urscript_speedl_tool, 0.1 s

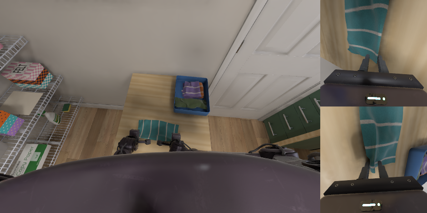R 89 805 211, 5 88 47, 8 -47 88, 25. L -143 805 233, 5 88 46, -9 47 -88, 25. Base. Camera 1589, 0 87 49, 100 0 0

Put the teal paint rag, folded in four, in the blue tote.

speedl(in_tool([-0.001, -0.017, -0.009, 0.00, 0.00, 0.00]), a=5) # right
rq_move(198) # right
speedl(in_tool([0.003, 0.013, -0.010, 0.00, 0.00, 0.00]), a=5) # left
rq_move(198) # left
set_base([0.000, 0.000, 0.00])
